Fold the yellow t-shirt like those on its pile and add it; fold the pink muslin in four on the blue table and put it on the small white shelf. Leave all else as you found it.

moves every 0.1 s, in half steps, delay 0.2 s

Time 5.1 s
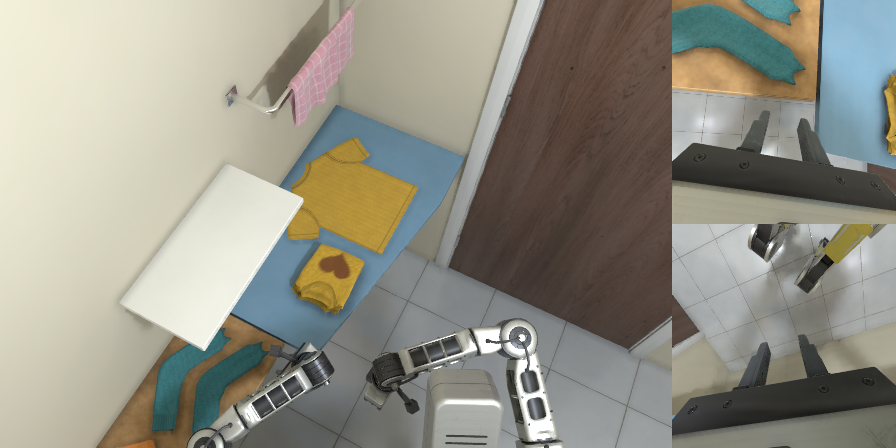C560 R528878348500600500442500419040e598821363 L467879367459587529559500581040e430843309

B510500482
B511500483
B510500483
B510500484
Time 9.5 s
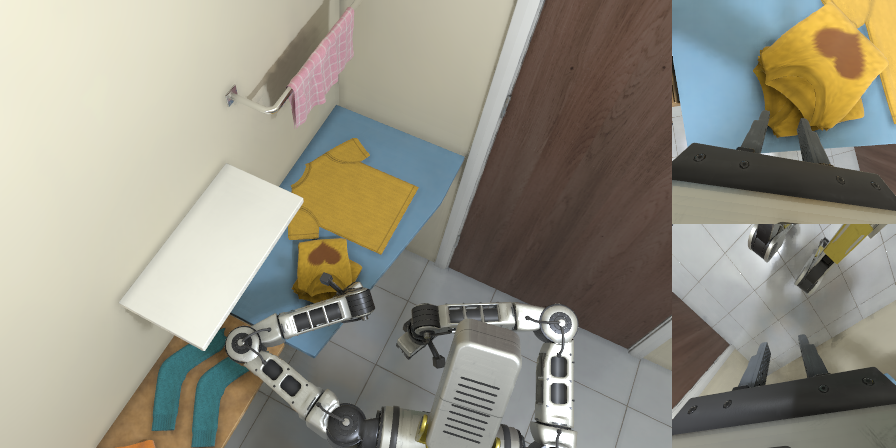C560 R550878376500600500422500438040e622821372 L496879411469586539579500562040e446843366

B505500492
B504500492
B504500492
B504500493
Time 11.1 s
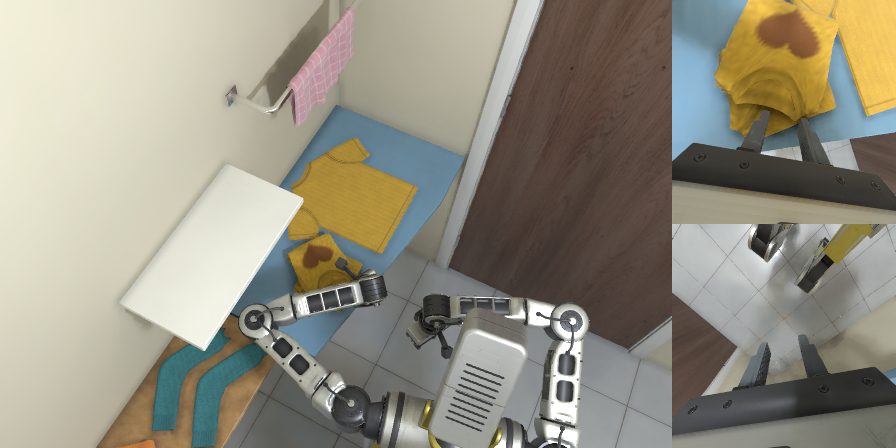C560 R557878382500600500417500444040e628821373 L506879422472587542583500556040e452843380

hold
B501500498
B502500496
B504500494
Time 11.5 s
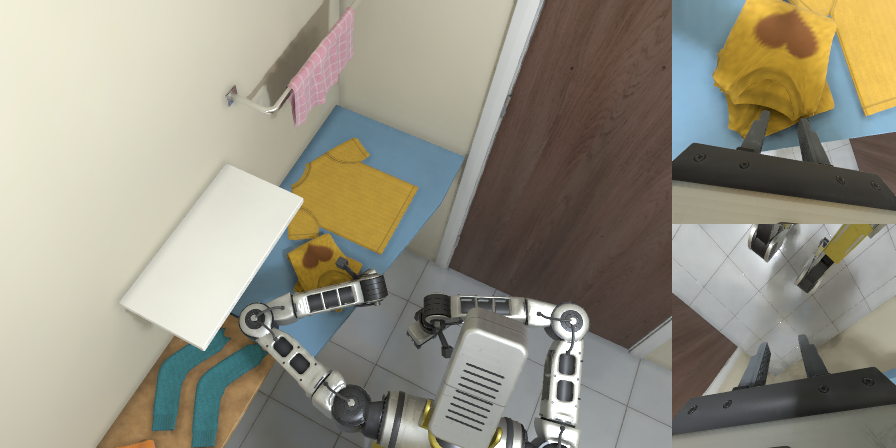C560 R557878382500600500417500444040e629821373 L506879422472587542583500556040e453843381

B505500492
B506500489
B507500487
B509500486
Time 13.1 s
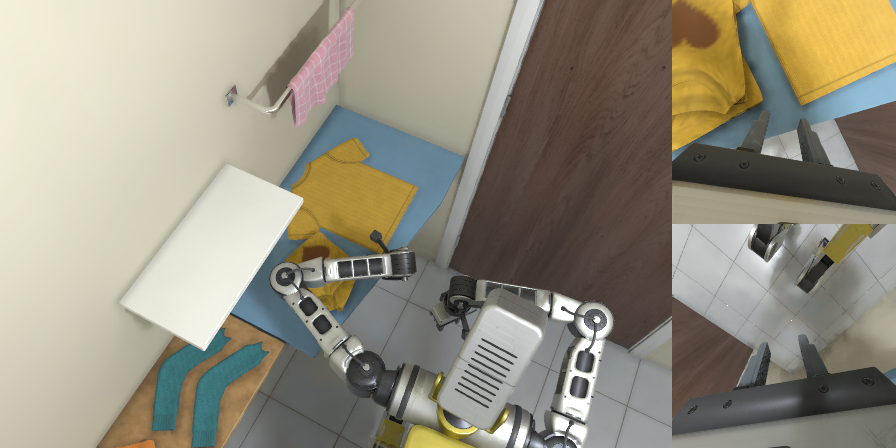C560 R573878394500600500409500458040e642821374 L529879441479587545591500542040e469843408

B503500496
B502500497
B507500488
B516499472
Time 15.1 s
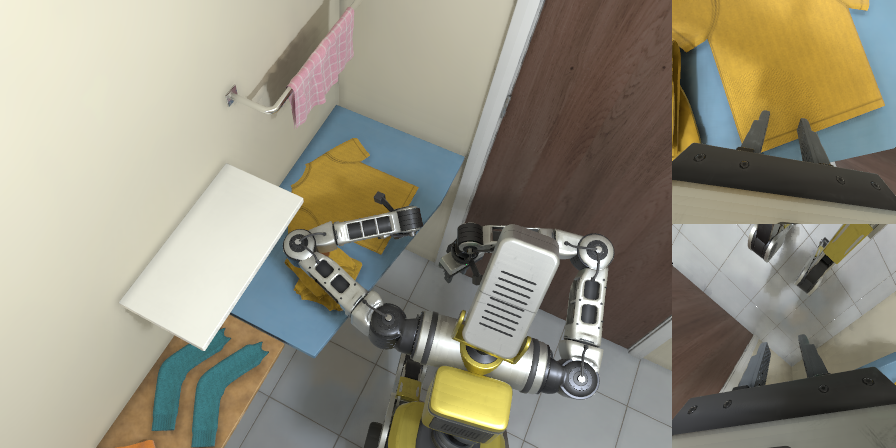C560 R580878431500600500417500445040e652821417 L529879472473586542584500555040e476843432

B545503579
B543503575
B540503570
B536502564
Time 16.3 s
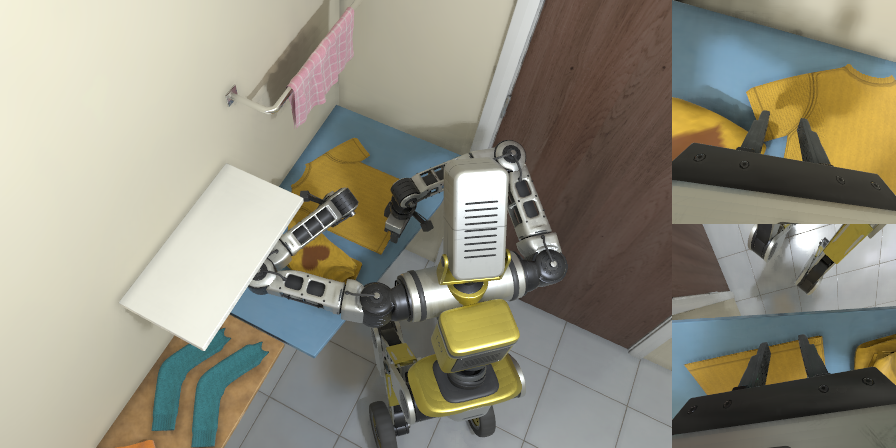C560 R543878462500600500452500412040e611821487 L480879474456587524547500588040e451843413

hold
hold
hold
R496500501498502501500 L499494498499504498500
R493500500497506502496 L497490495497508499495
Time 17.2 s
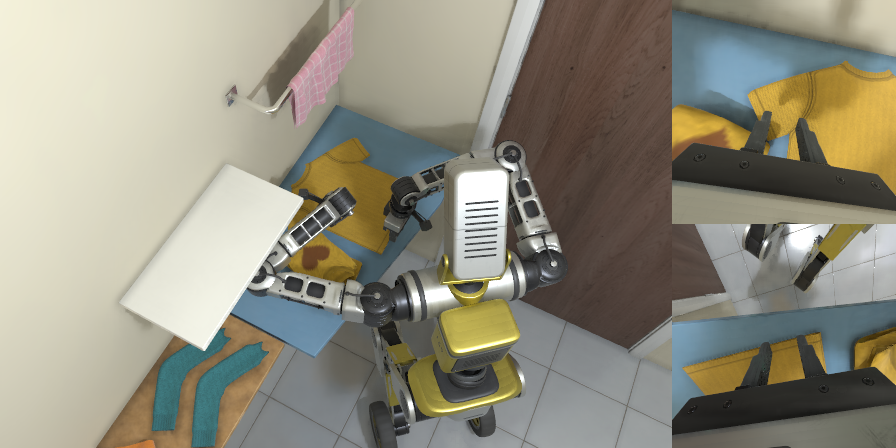C560 R542878462498600498449497414036e612821487 L480877473458587525552501585035e451842411

R484500498493510504500 L491494482493512497500
R482500498494512506496 L490496478492514498495
R480500494493512507500 L487498473490516499500
R477500494493512507496 L485500469491516501496
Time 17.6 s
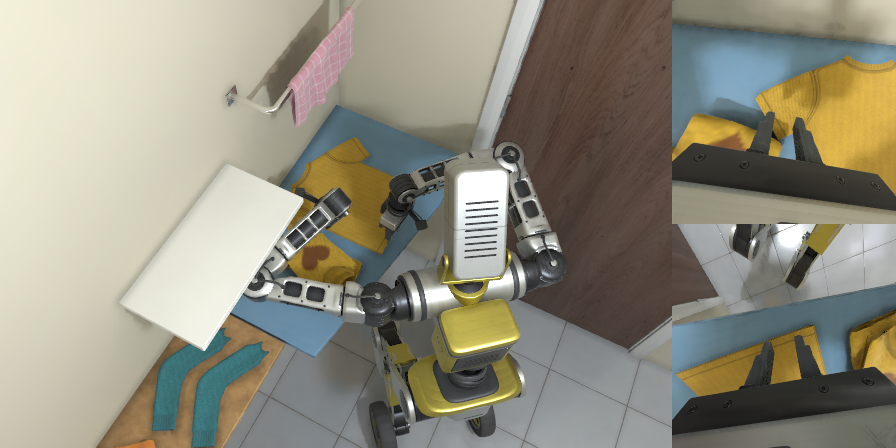C560 R539878462494600494443491418026e611823487 L478875470462589524561504579022e450841406

R477502494493512507500 L481502464488516500500
R476502492493514507496 L479500461488516500495
R472500490491514508500 L479500457488516500500
R471500488493514507496 L476500453488516500496
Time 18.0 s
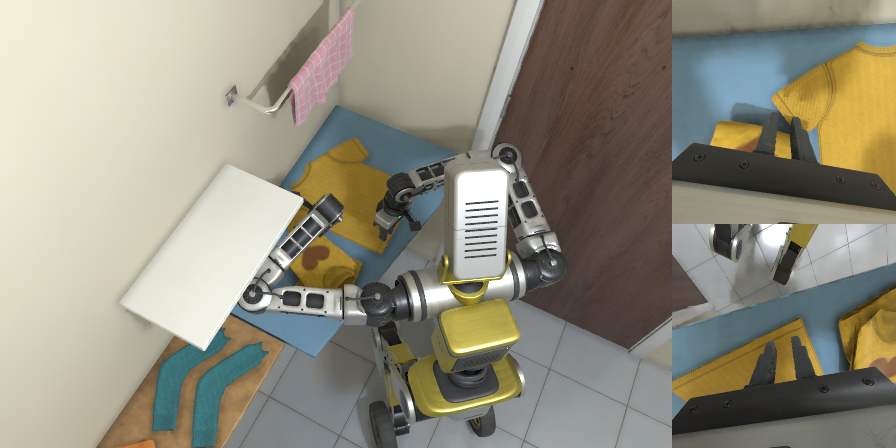C560 R534878461488599490436484425018e610824488 L474875463465591521570510571013e449841398

R471500488493514507500 L475500452488516500500
R471502488493514507496 L475500452488516500492
R471502488491514508500 L475500452488518500500
R471502488491512508500 L475500454488516500500
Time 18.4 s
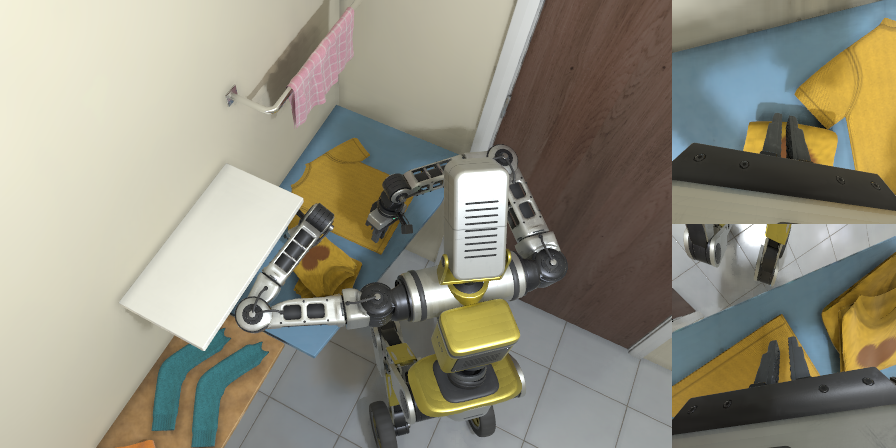C560 R528878458481597485430476433010e607826487 L469875453467593518578516560000e449842386

R471500485494512509500 L476500456490516499500
R471502485494512509500 L477502458490514499500
R472502487493512507500 L478502455487514499500
R473502489492512505490 L477504458487512499500
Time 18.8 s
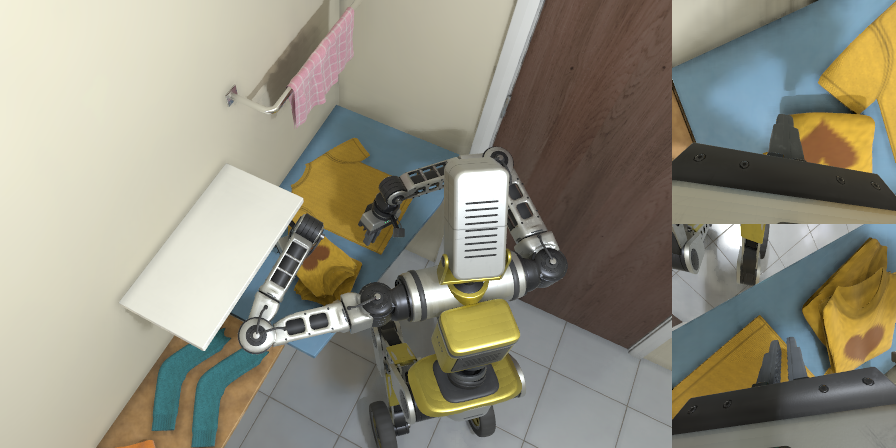C560 R521878456474595482425469442010e605828487 L464875443469594515585520549000e452842373

R475502488494512506500 L478506462488512500500
R477502487496510505500 L483508470490510499500
R479506490498506504500 L491512482492508498500
R479510490 L497518492
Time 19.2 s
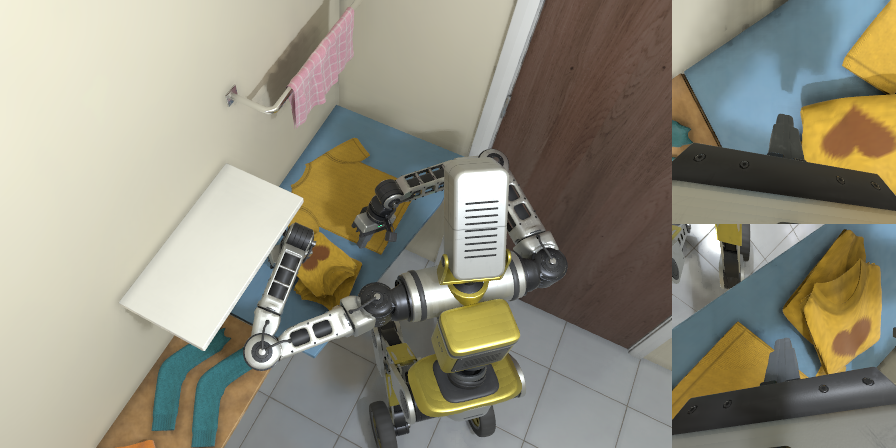C560 R516879453469593480422463449000e602830486 L460876435471595510589523540000e455843363

R482514488 L499524498e501504497
R485514488 L500528500e502506496
R491510494 L500520500
hold
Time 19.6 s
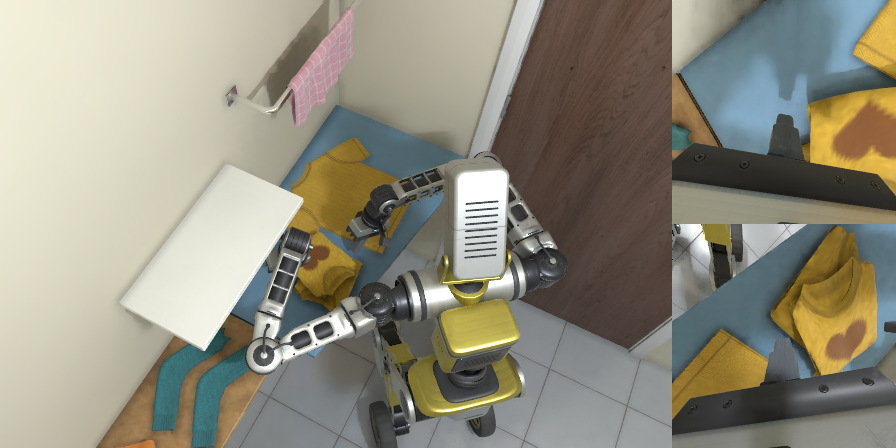C560 R512881451467592480422461452000e599831485 L459879433472596508590524536000e456843360

hold
hold
R496502498 L509502499
R491506494 L515504497498500501500
R489506490 L516504502
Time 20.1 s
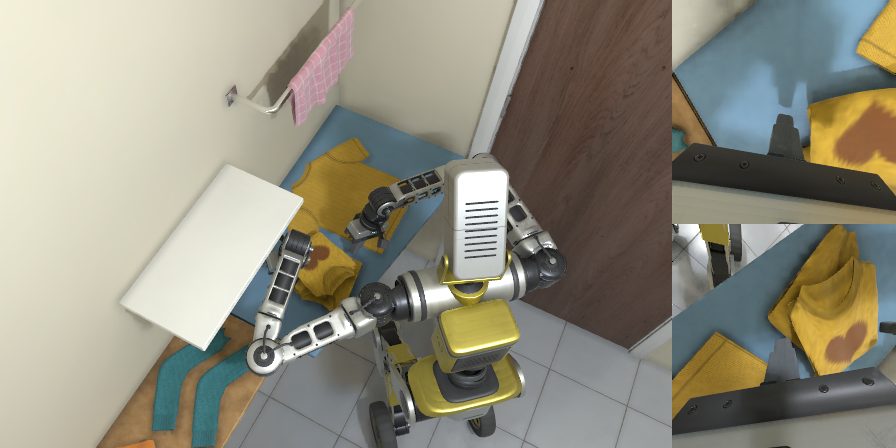C560 R511882450467592480422461452000e598831484 L459882433472596508590524536000e457843360

R491502489 L512502507
R495500489498500501500 L509500511
R498498489498498501500 L508500512
R502498489499496503500e503494501 L505500511
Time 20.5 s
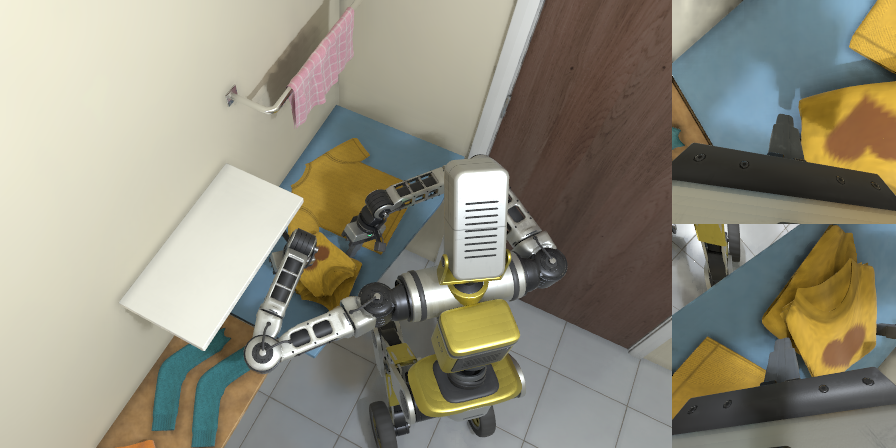C560 R509883448467592480422461452000e595832483 L462883433471595507590525536000e456843362

R504500488499494503500 L504500509
R504500488499494503500 L504500509
R504500488499496503500 L502500511
R507498488498496504500 L505500511
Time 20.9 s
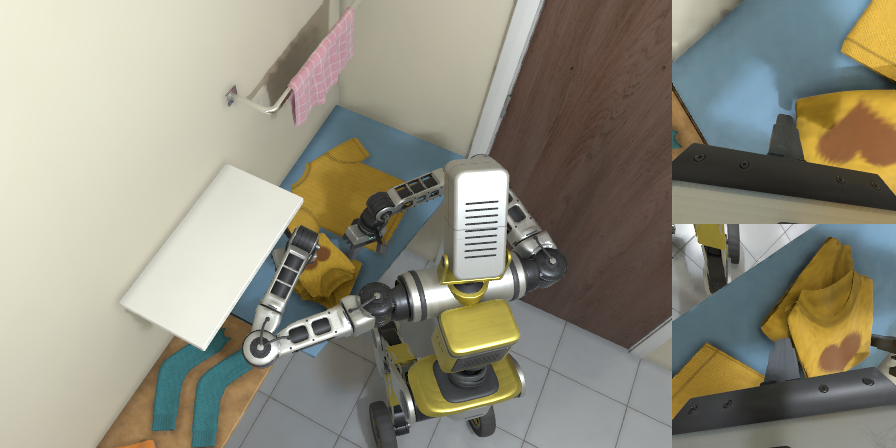C560 R509883445466591478424460449000e596831483 L463883435471595507590525536000e454843365

R508500487498494504500 L505500511
R508500487501492504500 L505500511
R509500485501492504500 L505500511
R509500485498494504500 L506500513
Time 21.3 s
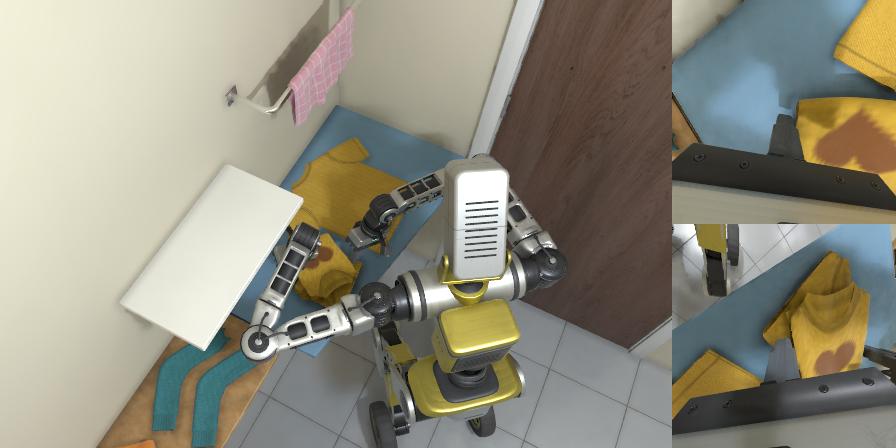C560 R511883443464590476427457447000e597832484 L464883438471595507590525536000e453843368

R508500483498494504500 L507500514
R508500483501492504500 L506500513
R507498481501492504500 L508500512
R504500481498492504500 L509500513
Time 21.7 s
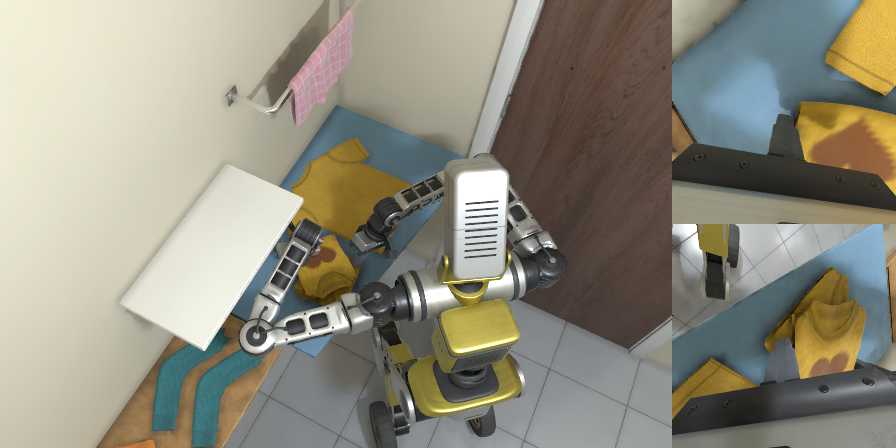C560 R513883439463589474431454443000e598833485 L465883441471595507590525536000e452843371

R504500481498492504500 L509500513
R506500480499492506500 L509500513
R505498478499492506500 L509500511
R503500479499492506500 L509500511
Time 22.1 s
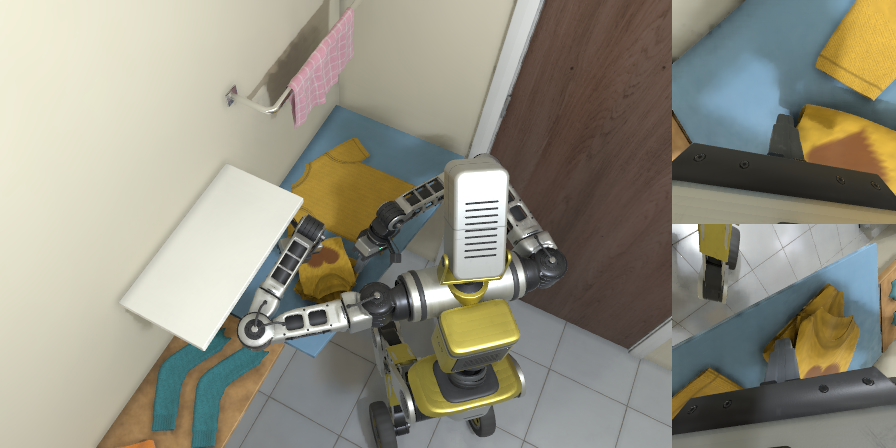C560 R514882435462588471436452440000e599834485 L467883443471595507590525536000e451843375

R501500480499492506500 L509500511
R501500487
hold
hold
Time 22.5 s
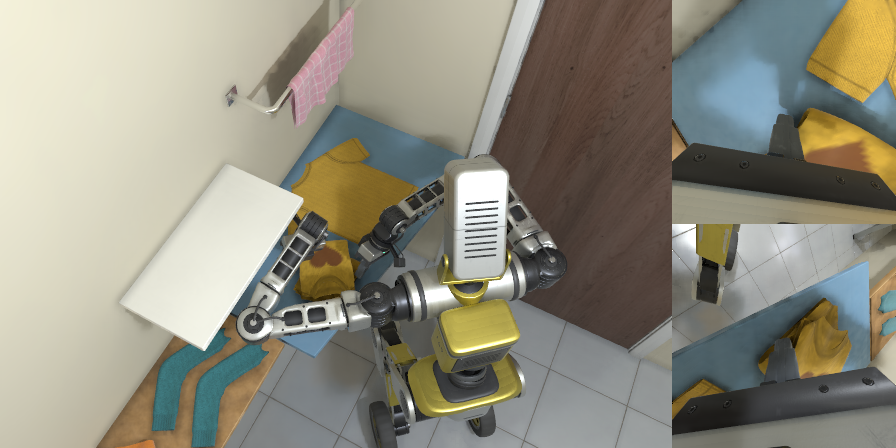C560 R514882431460586468442449437000e599835485 L469883446471595507590525535000e450843379

hold
R499500491499496503500 L503500505
R500500481498492504500 L508500509
R499500477499492506500 L510500512
R497500478499492506500 L512500511
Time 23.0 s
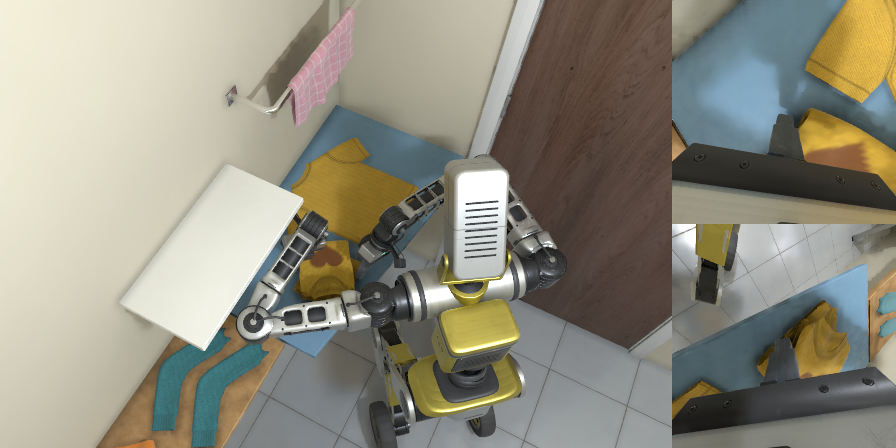C560 R514882430460585467443449436000e599835485 L469883446471595507590525536000e450843380

R497500478499492506500 L511500510
R496498479499492506500 L513500508
R494498480499492506500 L513500508
R492500481498492504500 L513500508
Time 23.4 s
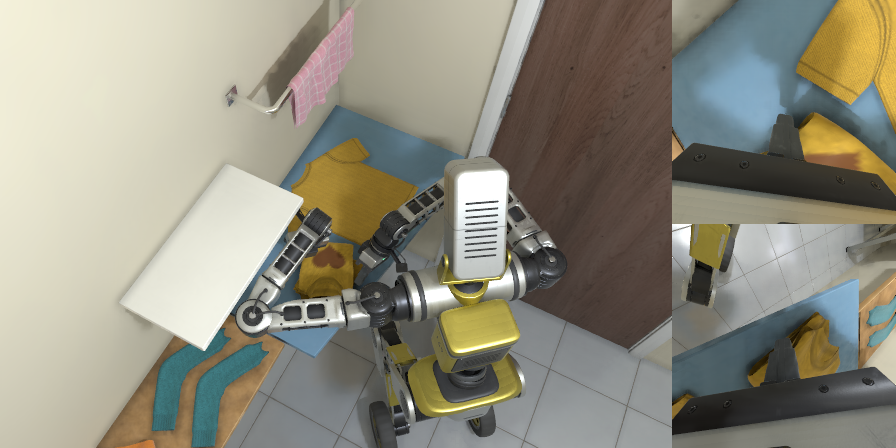C560 R514882426459584464448446434000e597836485 L471883448471595507590525536000e449843384

R493500483498492504500 L513500508
R493500483501494504500 L512502507
R493500483501494504500 L512502507
R493500483498494504500 L512500504
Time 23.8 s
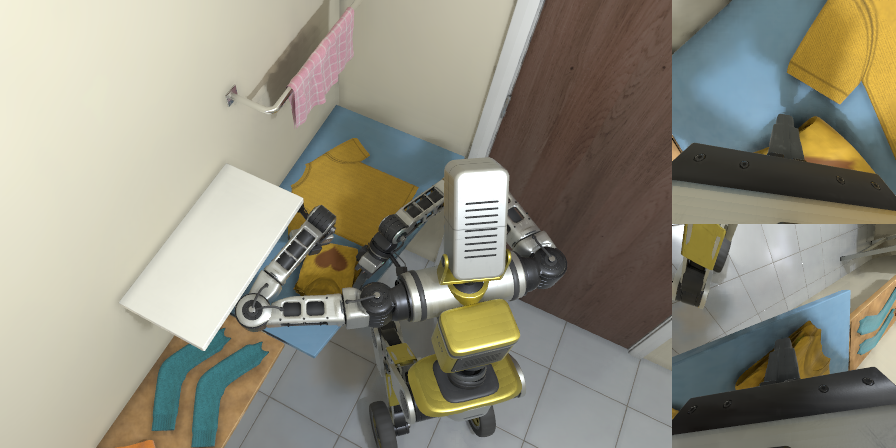C560 R513882421458582460455443431000e595838484 L474883450471595507590525536000e449843388

R493500486498494504500 L512500504
R491498487498494504500 L511500505
R492498488499494503500 L509500503
R492500488499494503500 L509500503
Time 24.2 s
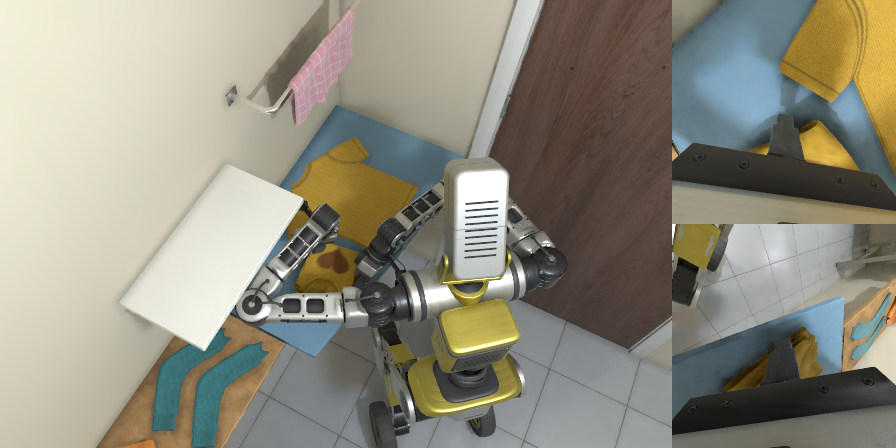C560 R511882418457580458459442430000e593839483 L476883451471595507590525536000e449843391

R492500488499496503500 L509500503
R493500490499496503500 L509500503
R495500492499496503500 L508500502
R496500493499496503500 L507500500
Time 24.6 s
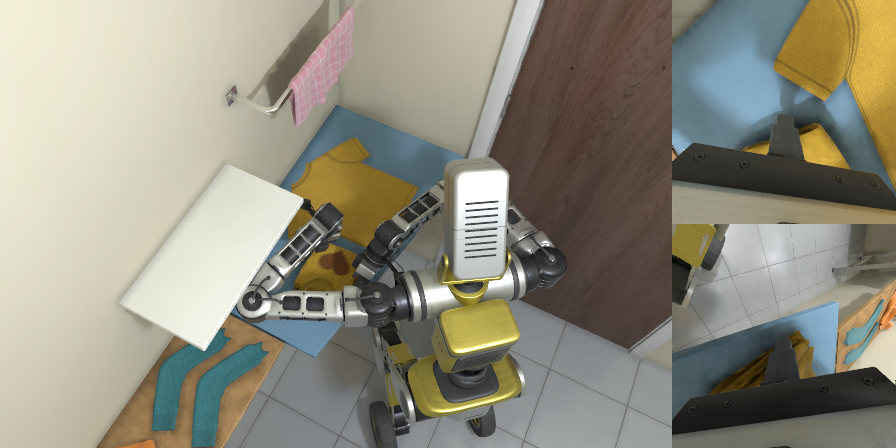C560 R510882415457579456464440428000e591840482 L478883452471595507590525536000e449843394

hold
R499500498
hold
hold
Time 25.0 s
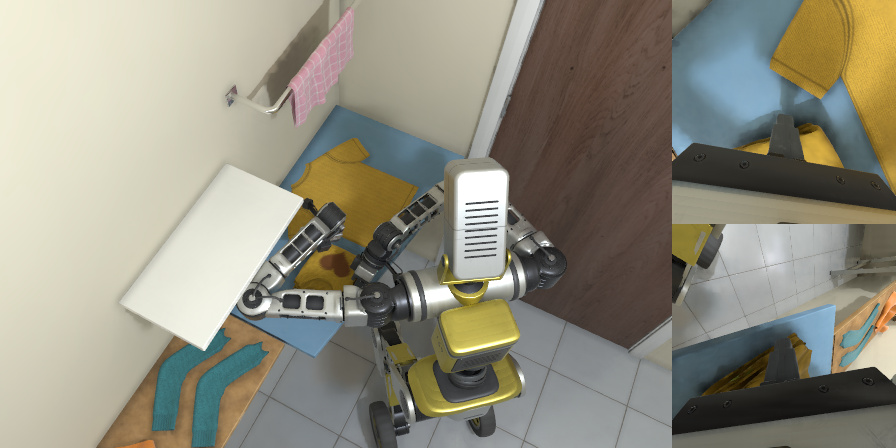C560 R509882414457578454467439428000e591841481 L480883452471595507590525536000e449843395

R511498505501496502500 L488498508
R521498510502492503500 L477494513
R525498517503490501500 L475494514502496499500
R524498522505490497514 L482496512503492498514
R524500530509492492507 L486498512505488497508
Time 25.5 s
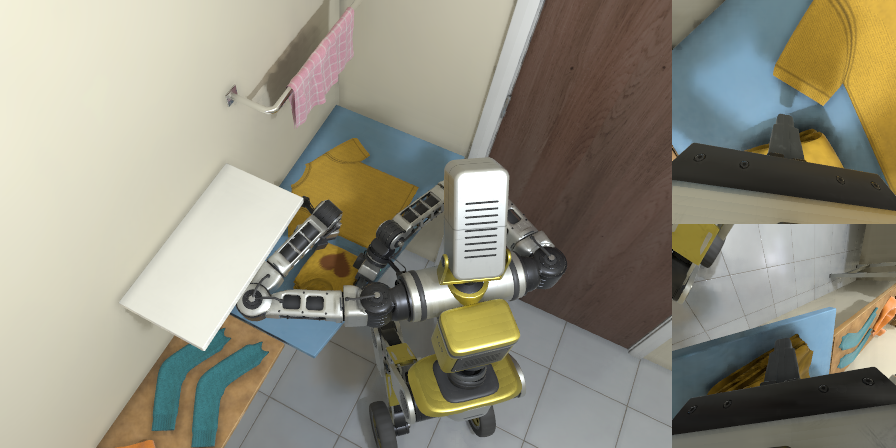C560 R511881415457578454470440426000e593841482 L478882454471596507590525536000e449843395

R524500532512494490509 L489498512505484497497
R526500536513494487500 L490500514507482496500
R528500539515494486504 L491500515507482496504
R529500541515494486500 L493500514507482496500
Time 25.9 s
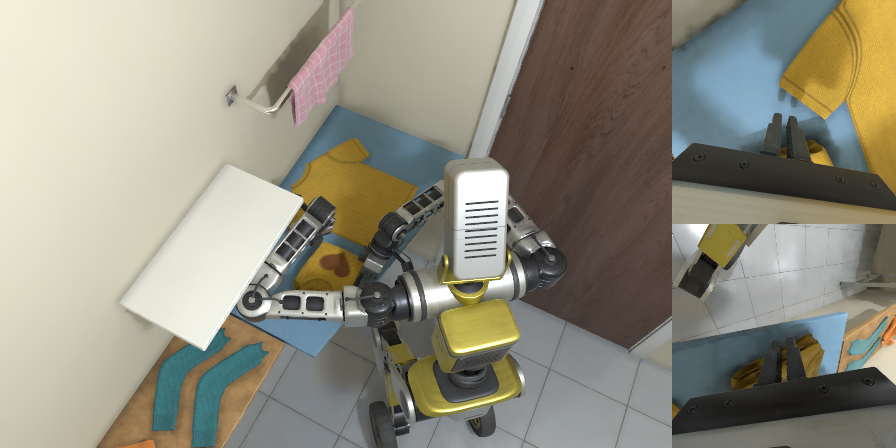C560 R517881421465583457471447420008e596840484 L474881456473596507587521545009e449843394

R527500542515492486504 L495498515507482496504
R527502545515492483500 L497500517507480496500
R529502543515492483504 L498500518507480496505e501494509
R529502543516494485500 L495500518507478496500
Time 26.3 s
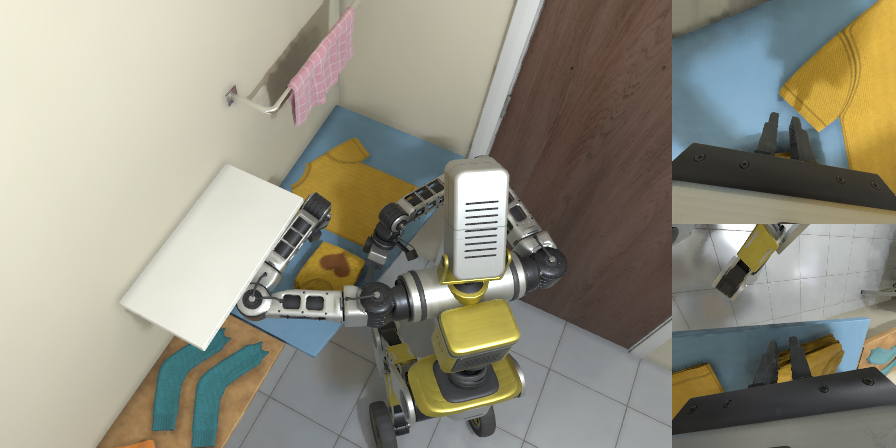C560 R523881430476591465471459414016e598836485 L473881460475596509580515558017e449843395

R526502543516494485504 L494500516507478496504
R521504543517492486500 L493504514507480496500
R516504542518490491504 L493504514508482497505
R511506543517488493500 L493504514506482498500
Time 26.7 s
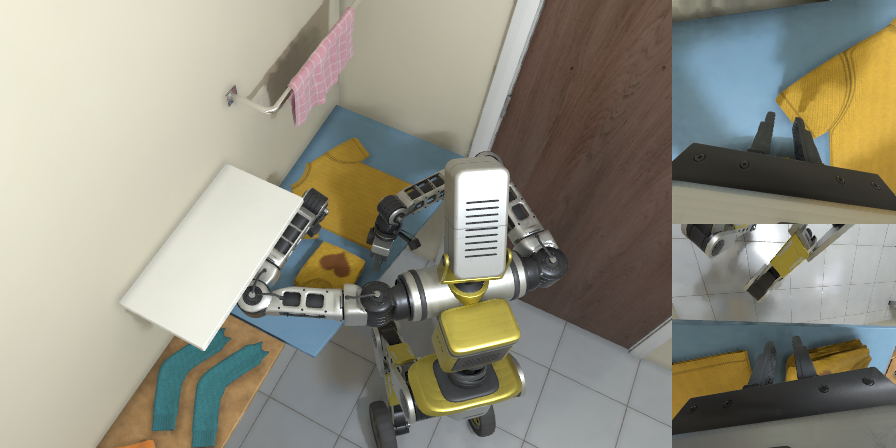C560 R528882439489596475471473408024e599831485 L472882463477597509570510571026e449842397

R507508543518490495500 L494506513506482498504
R501510542517492493500 L496510512506482498500
R498510537516492495508 L495510511506484498500
R497510535514490496500 L495508511505486497500
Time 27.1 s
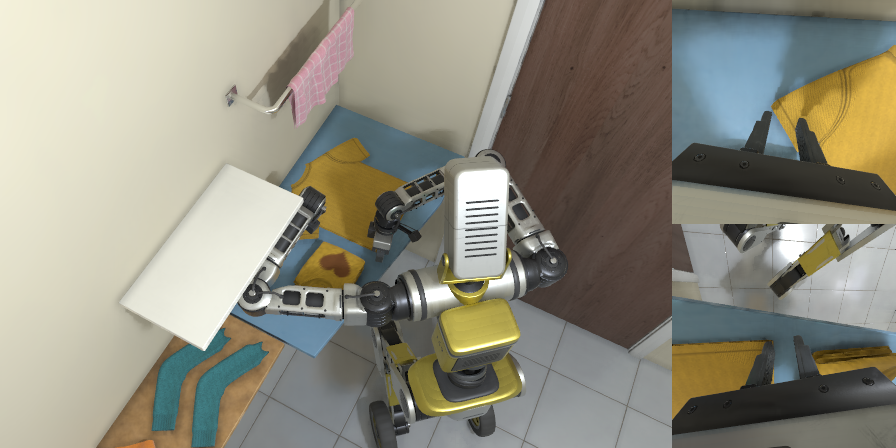C560 R531883448494599485477484404028e600828485 L470882466477597511561506579035e449843398

R495508532512492497500 L496508508503486498505
R495508529512494497500 L496508508504488499500
R497508524509494496500 L497508507504490499500
R497504514
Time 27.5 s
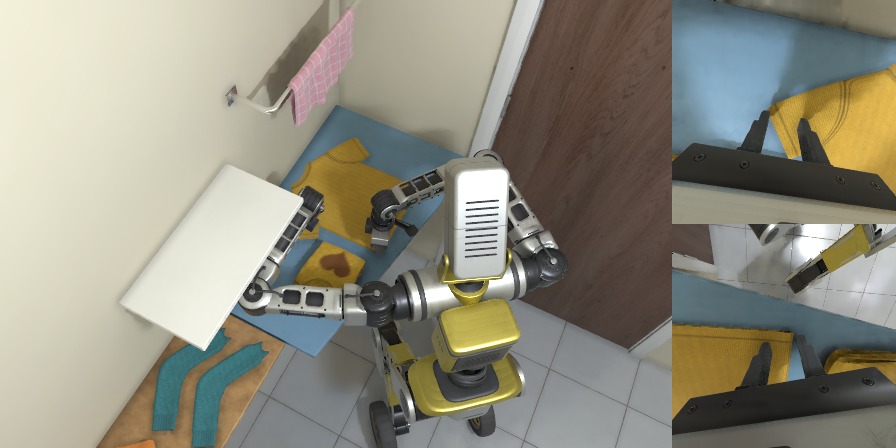C560 R530885456499600496483496402036e598827484 L469885468477597512551502586040e449843399

hold
L500500500500500500500
hold
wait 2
R501506502 L497504507495500492500
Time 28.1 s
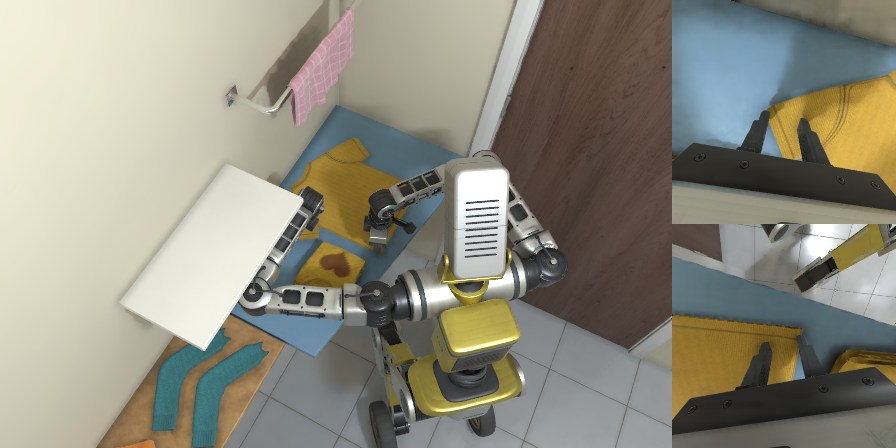C560 R529886459500600500485500401036e597827483 L469885469477597512548500588040e449844399

R501510502 L493510512492500484500
R501512502 L494512509494500487500
R500510500 L498510501
R500506500 L500508500
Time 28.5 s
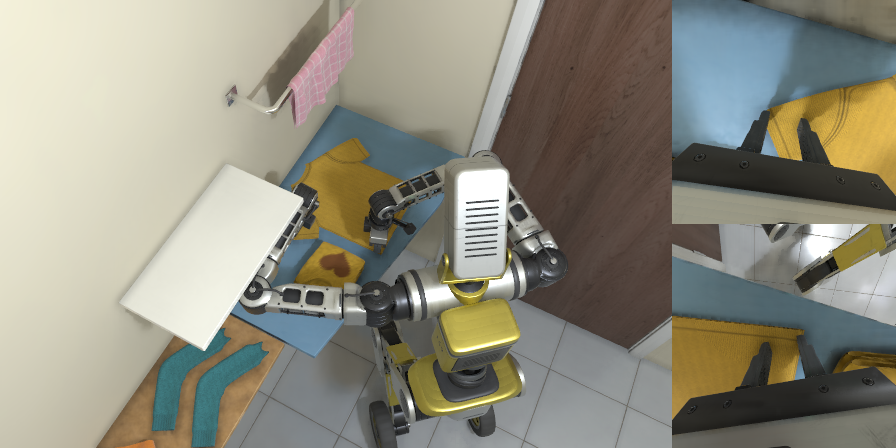C560 R529887459500600500485500401036e597827483 L468886470483598509548500588040e449844400

R500506500 L500508500
R500506500 L500506500
R500506500 L500508500
R500508500
L500510500
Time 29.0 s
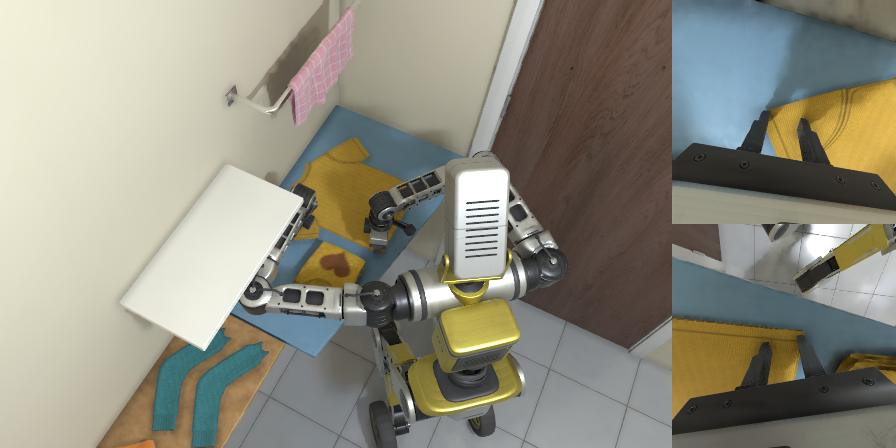C560 R530888459500600500485500401036e597828483 L468888470485598509548500588040e449844400

hold
R500510500500500500500
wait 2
R500506500 L500508500
R500504500499500498494 L500506500499500498494
R501504502 L501506502
R501504504500500500495 L502506503500500500494
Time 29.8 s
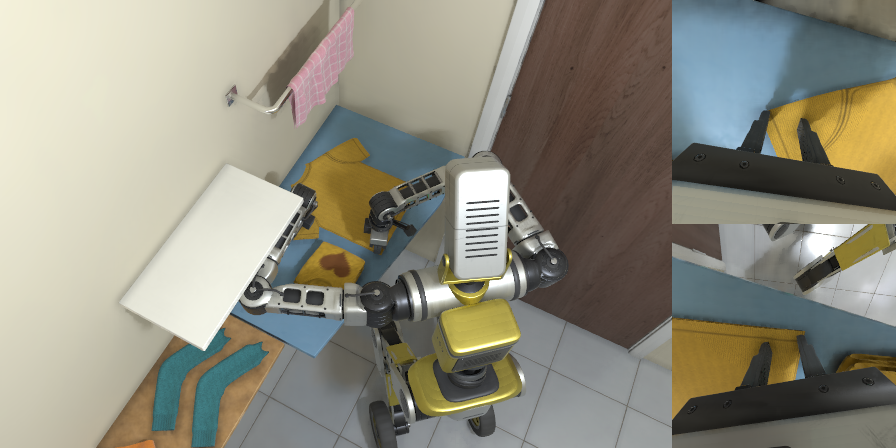C560 R530889459500600500485500401036e597828483 L468888470484598509548500588040e449844400

L502506506
R501504504500500500496 L502506506500500500496
R500504507 L503506505
R500504507500500500496 L503506505500500500495
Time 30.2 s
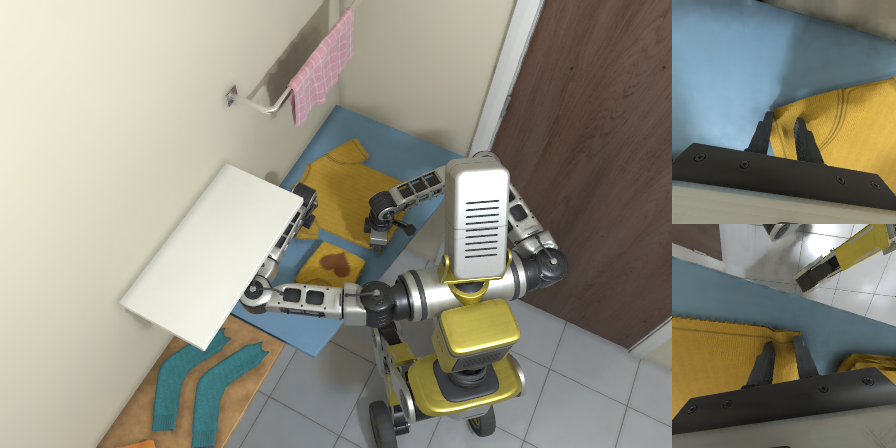C560 R530888459500600500485500401027e597828483 L468888471485598508548500588029e449844401

R501504509 L503506505
R502504506500500500496 L503506505500500500496
R502504506 L503506508
R502504506499500498496 L502506506500500500495
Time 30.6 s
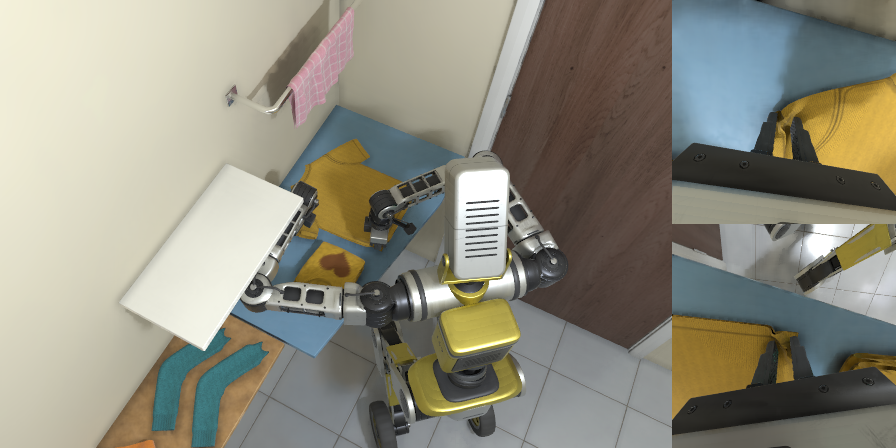C560 R530888460500600500485500401019e598828484 L469888472484598508548500588021e449844402

R501506509 L503506505
R500504507500500500497 L503506505500500500497
R500504507 L503506505
R502506506500500500497 L503506505499500498497
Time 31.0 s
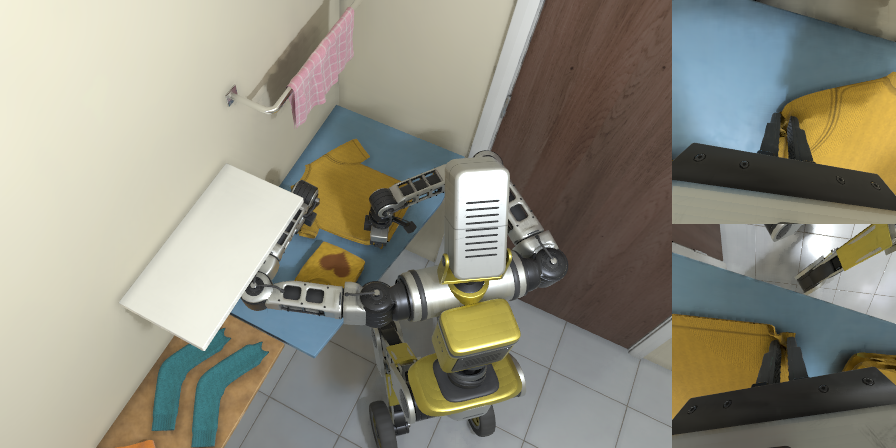C560 R530888461500600500485500401011e598828484 L469888473484598508548500588012e449845403

R502506506 L503506505
R501504504500500500503 L503506505500500500503
R501504504
hold
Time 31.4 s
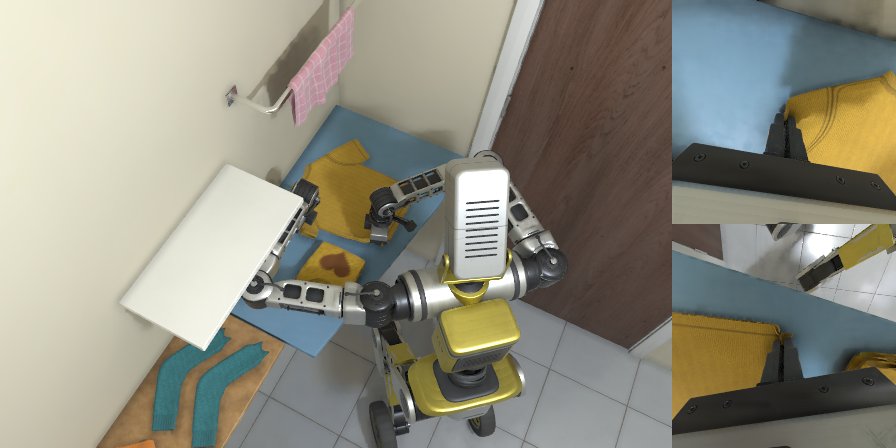C560 R530888462500600500485500401004e599828484 L470888474485599508548500588004e450845404

L500506500500500500495
hold
hold
hold
